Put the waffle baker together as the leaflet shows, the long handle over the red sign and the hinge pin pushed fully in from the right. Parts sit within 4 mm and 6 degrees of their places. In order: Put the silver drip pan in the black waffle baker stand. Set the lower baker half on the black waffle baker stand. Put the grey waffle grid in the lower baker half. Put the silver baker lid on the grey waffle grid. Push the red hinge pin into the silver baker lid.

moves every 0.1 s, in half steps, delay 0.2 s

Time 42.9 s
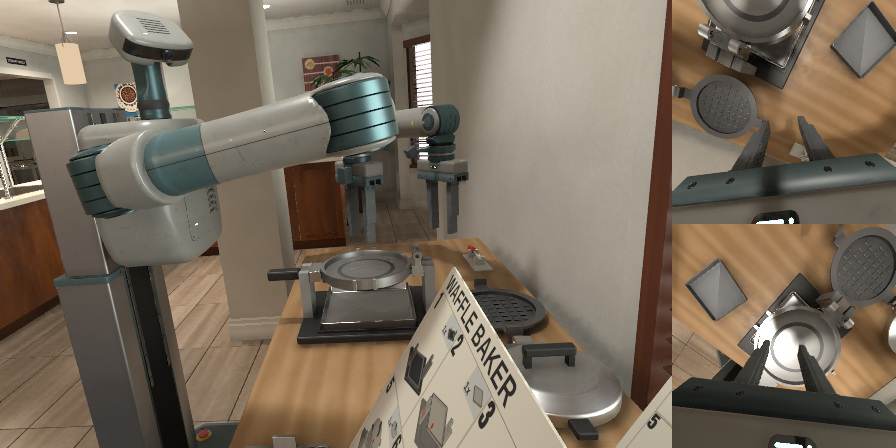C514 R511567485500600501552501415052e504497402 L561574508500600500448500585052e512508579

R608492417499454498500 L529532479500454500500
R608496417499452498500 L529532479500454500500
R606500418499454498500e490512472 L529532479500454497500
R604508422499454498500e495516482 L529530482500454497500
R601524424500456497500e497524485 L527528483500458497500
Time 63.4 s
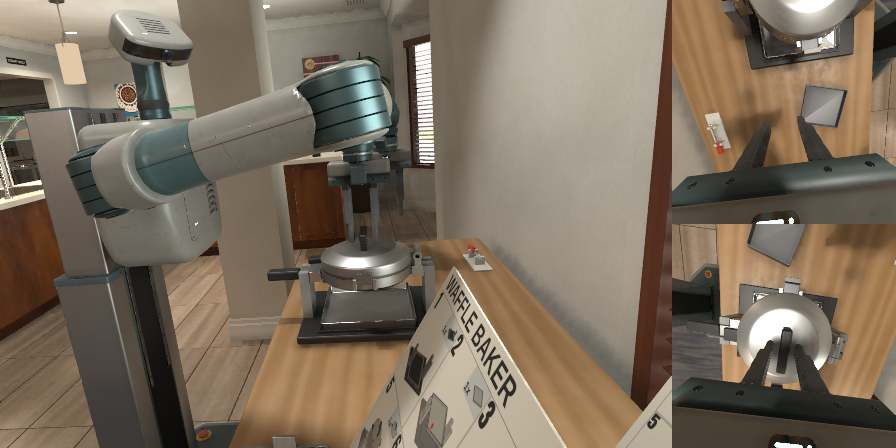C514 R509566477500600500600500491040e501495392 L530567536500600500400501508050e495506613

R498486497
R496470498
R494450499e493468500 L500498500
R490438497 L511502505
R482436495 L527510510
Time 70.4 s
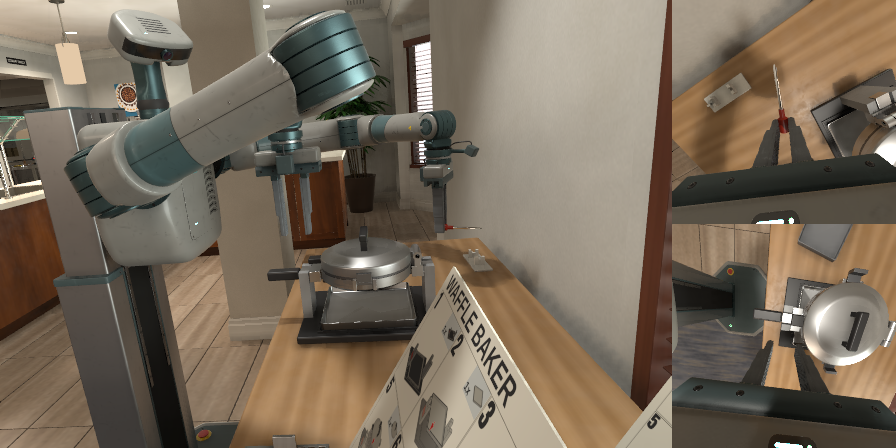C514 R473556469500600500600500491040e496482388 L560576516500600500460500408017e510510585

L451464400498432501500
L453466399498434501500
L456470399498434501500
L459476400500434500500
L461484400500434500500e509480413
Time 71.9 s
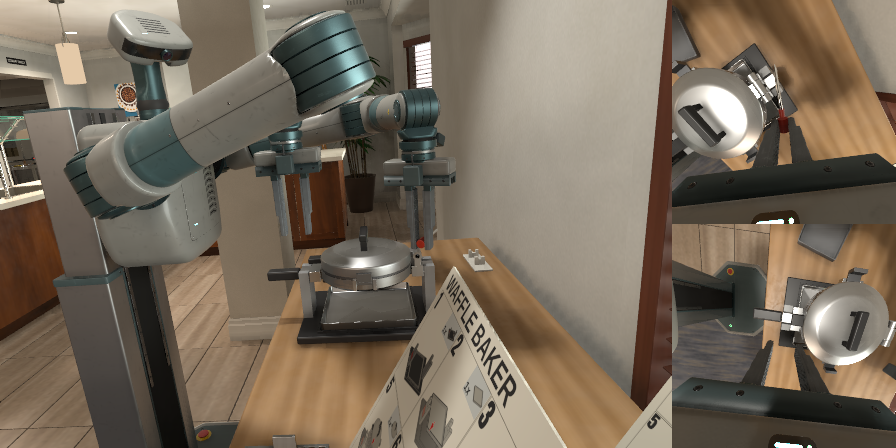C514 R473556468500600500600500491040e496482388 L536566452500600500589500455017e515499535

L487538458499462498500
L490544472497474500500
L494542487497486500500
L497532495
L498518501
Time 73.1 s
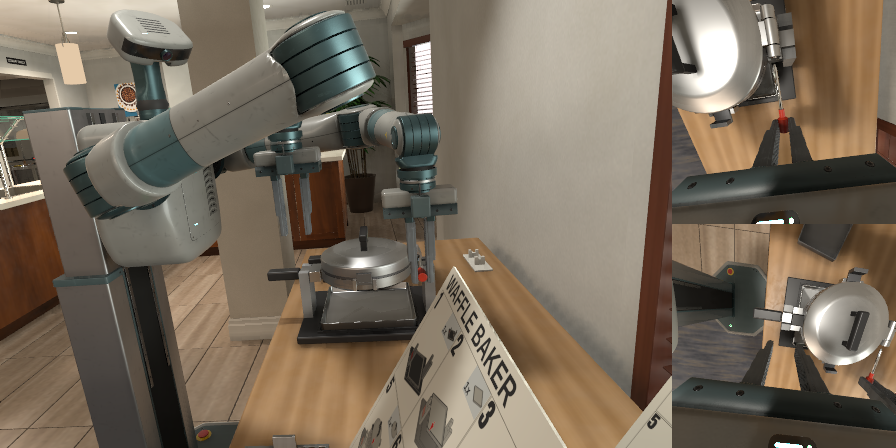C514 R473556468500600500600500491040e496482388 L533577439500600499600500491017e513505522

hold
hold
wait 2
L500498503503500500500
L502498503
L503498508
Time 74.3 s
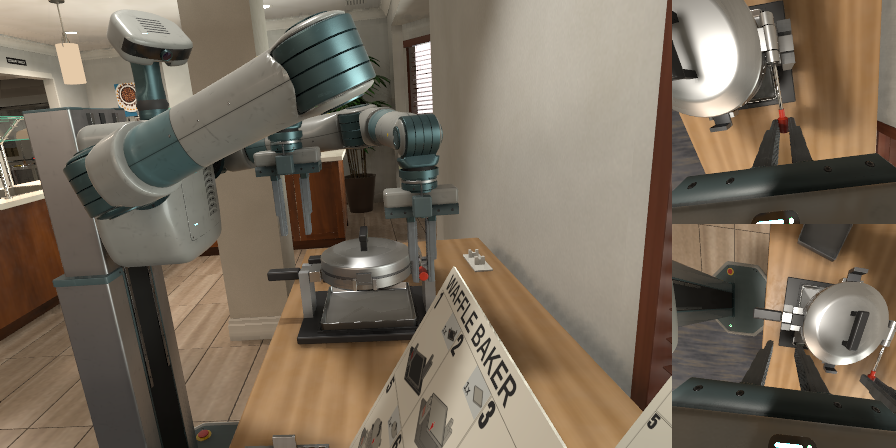C514 R473556468500600500600500491040e496482388 L534577441500600500600500491017e514505523

L499498516
L500498517
L500498517
L499498516
L499498516
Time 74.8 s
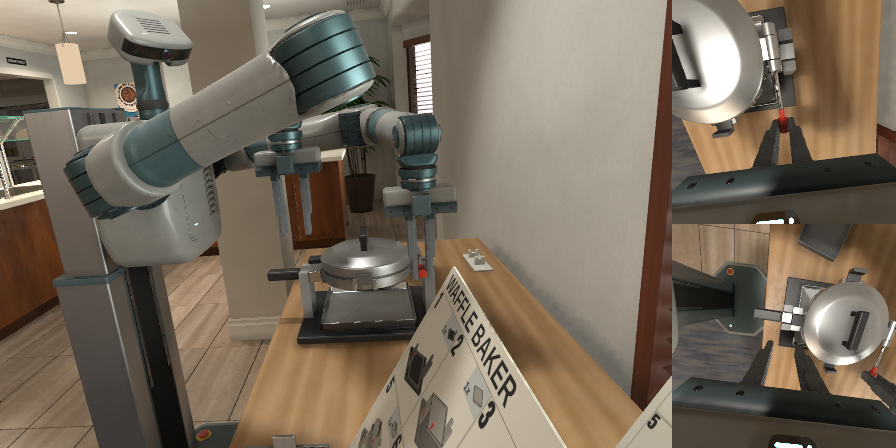C514 R473556468500600500600500491040e496482388 L534577444500600500600500491017e514505527

L500498514
L500498514
L499498516
L499498516
L499496516
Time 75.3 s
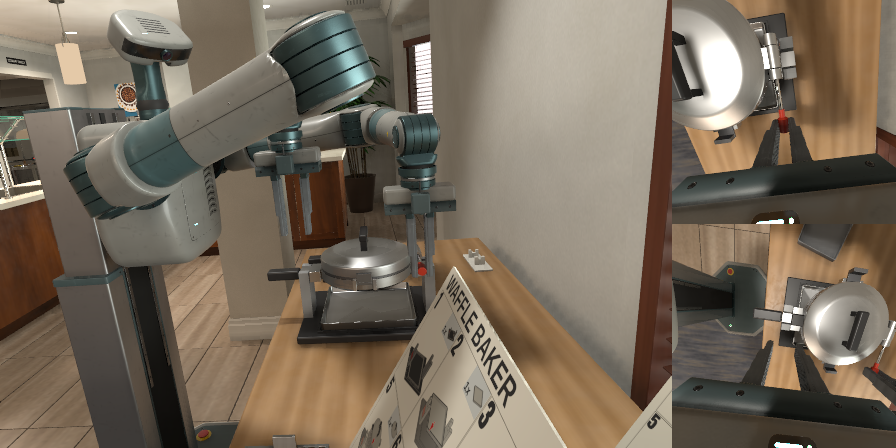C514 R473556468500600500600500491040e496482388 L534577447500600500600500491017e515505529

L499496516
L500498517
L500498517
L499498516
L499498516
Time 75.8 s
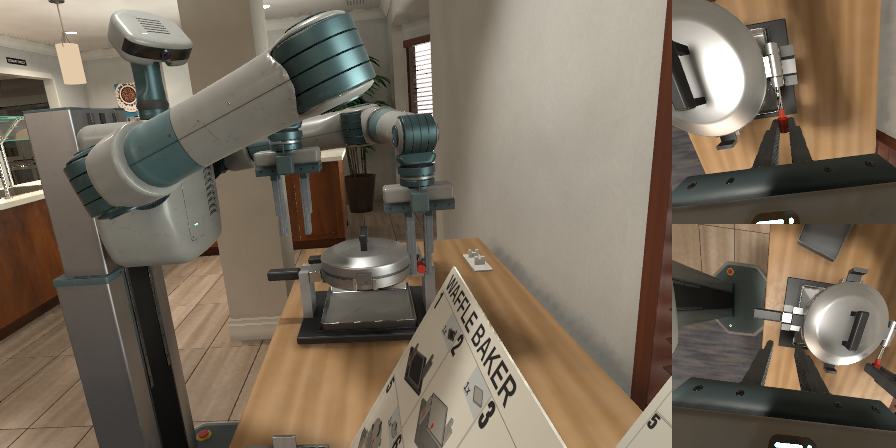C514 R473556468500600500600500491040e496482388 L535577450500600500600500491017e515504533

L499498516
L499498516
L499498516
L499498516
L499498516
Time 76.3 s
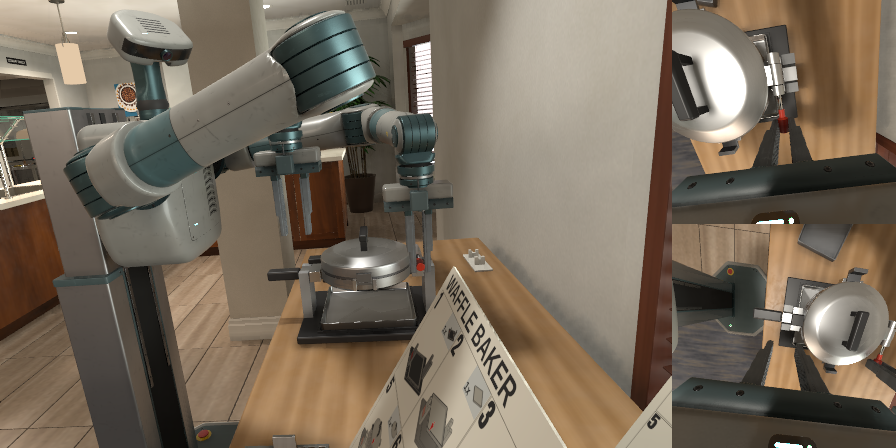C514 R473556468500600500600500491040e496482388 L535577453500600500600500491017e516504536

L499496516
L499496516
L499496516500498500500
L499498516
L499498516
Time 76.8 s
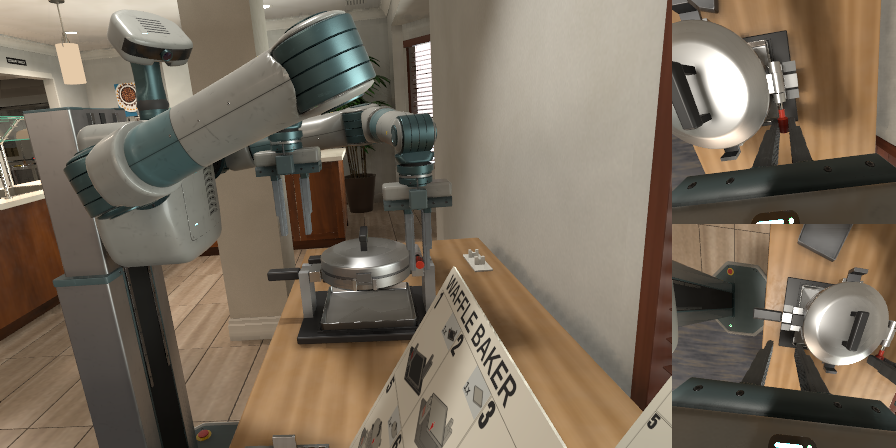C514 R473556468500600500600500491040e496482388 L535577456500600500600500491017e516504539

L499498516
L499498516
L499496516
hold
hold
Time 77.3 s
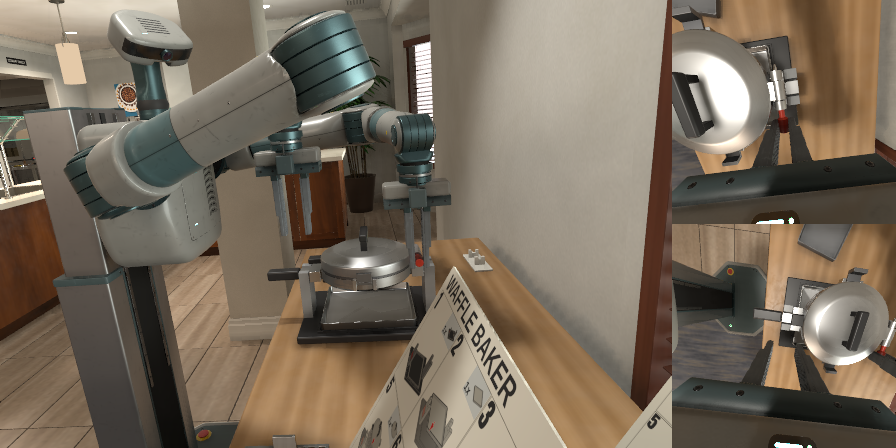C514 R473556468500600500600500491040e496482388 L535577459500600500600500491017e516504542

L498498501
hold
hold
hold
hold
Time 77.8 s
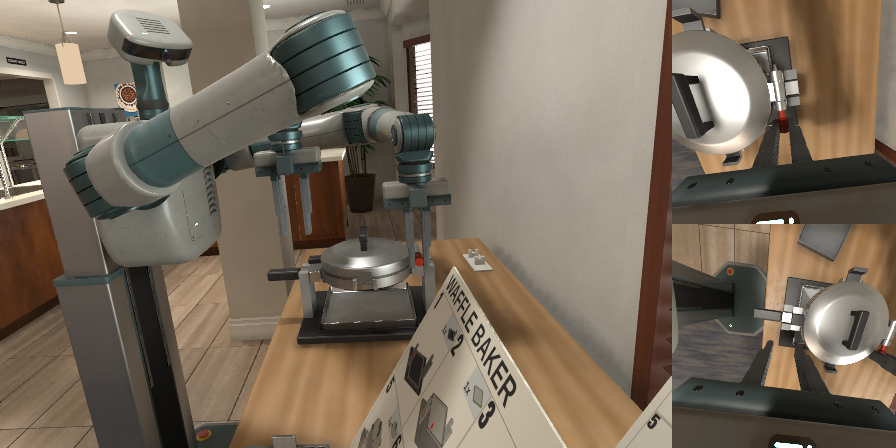C514 R473556468500600500600500491040e496482388 L535577459500600500600500492017e516504542

hold
L498498504500500500510
L498498504500500500509
hold
hold
L497492500
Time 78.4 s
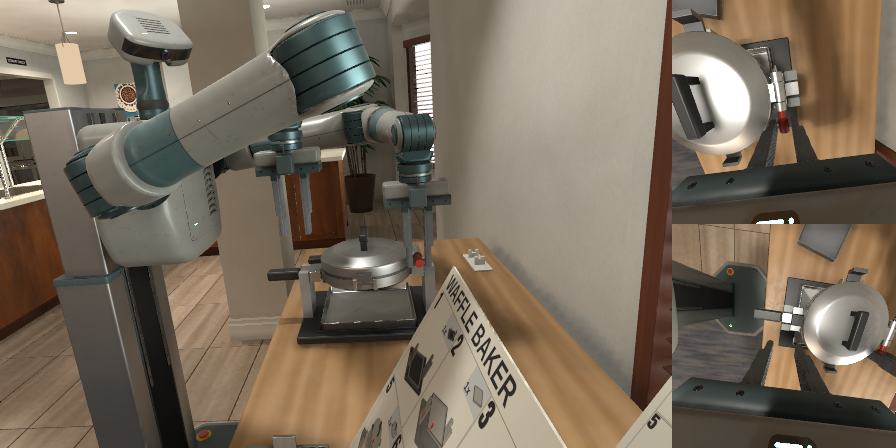C514 R473556468500600500600500491040e496482388 L535577459500600500600500492026e516504542

L497484500
L497464500
L497442500
L498422490
L496406476
L494404460
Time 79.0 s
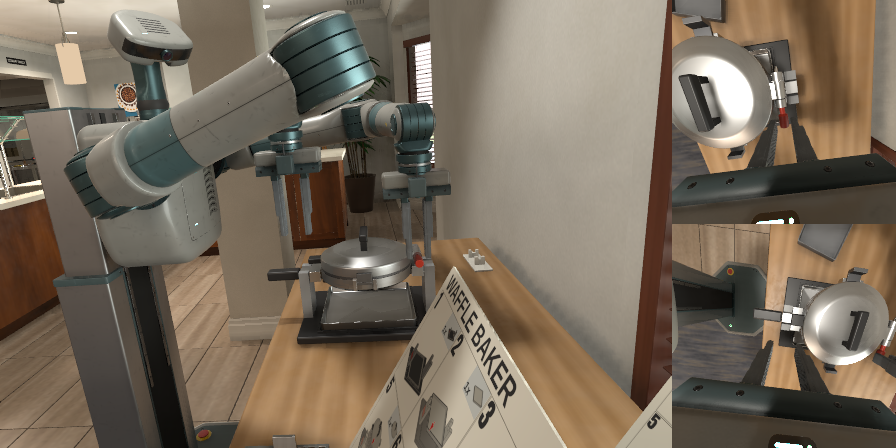C514 R473556468500600500600500491040e496482388 L535568459500600500600500492026e516499541

L492410447
L491428445
L493448456
L495468472
hold
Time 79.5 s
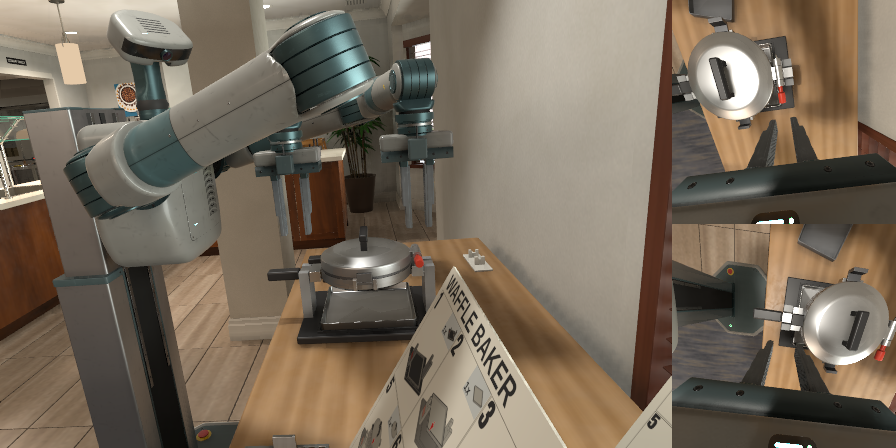C514 R473556468500600500600500491040e496482388 L534552449500600500600500492026e513491533

L498492497
hold
hold
hold
R497496492
R496492481
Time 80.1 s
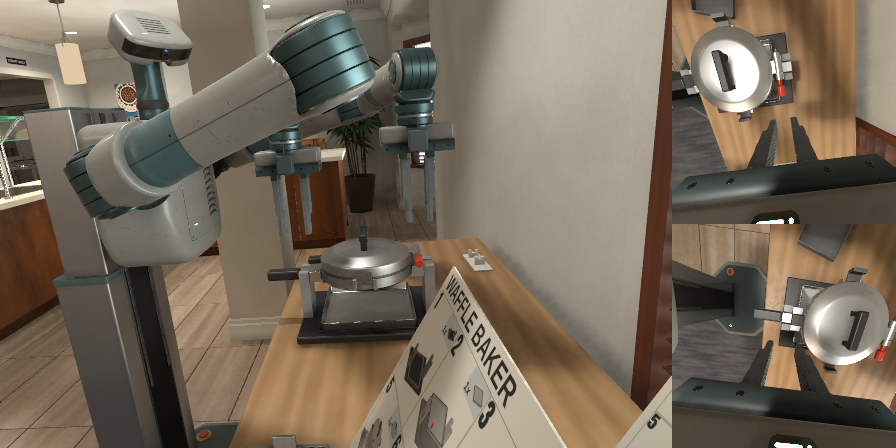C514 R473556468500600500600500491040e496482388 L534549447500600500600500492026e512489528

R494488460
R493482441
R490476419
R488472406
R488472406e427508393
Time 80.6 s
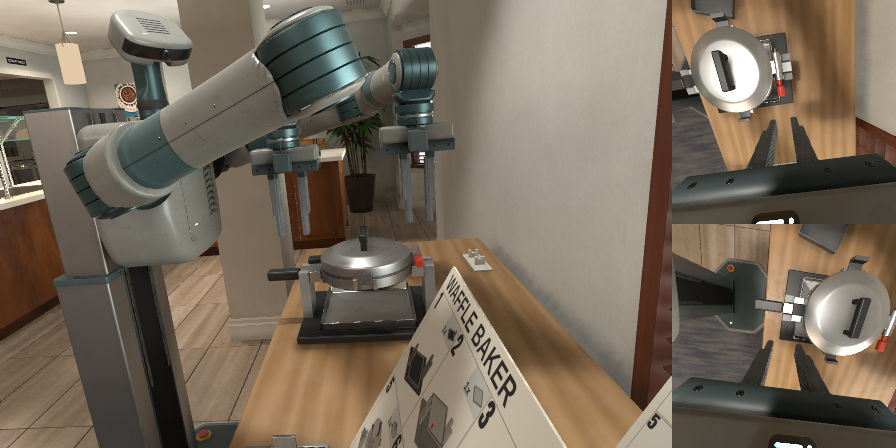C514 R473554461500600500600500491040e492482381 L534549447500600500600500492026e512489528

R490476416e430508407
R493480441
R497486461
hold
R498496494
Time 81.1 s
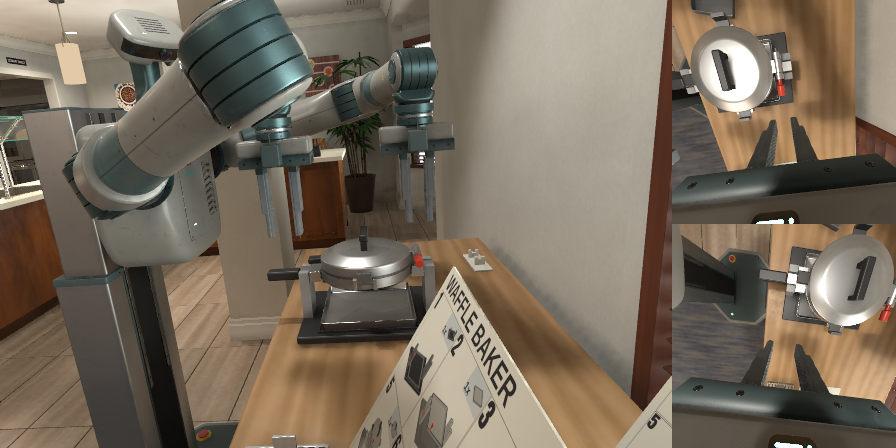C514 R471549443500600501600500491040e478483360 L534549446500600500600500492026e512489528

hold
hold
hold
R498498501
hold
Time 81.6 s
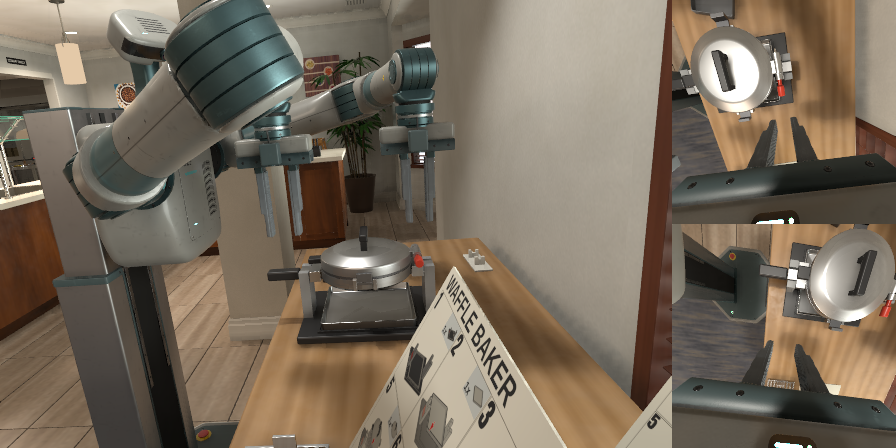C514 R471549441500600500600500491040e476484357 L534549447500600500600500492026e512489529

hold
hold
hold
hold
hold
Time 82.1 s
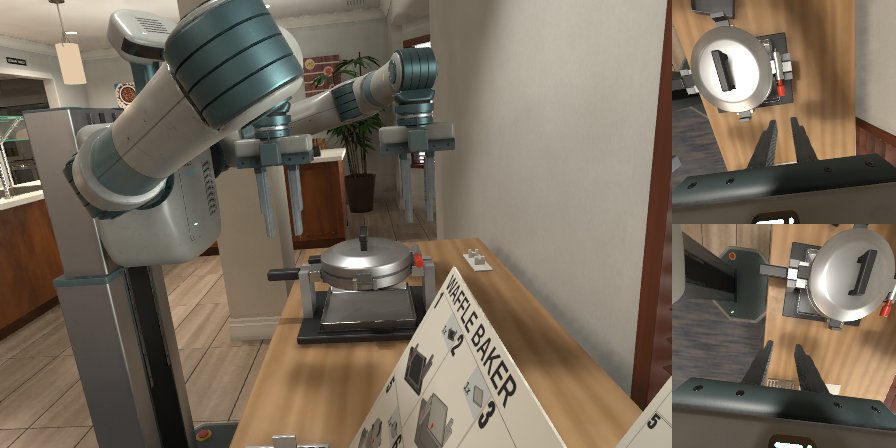C514 R471548441500600500600500491040e476484357 L534549447500600500600500492026e512489528

done
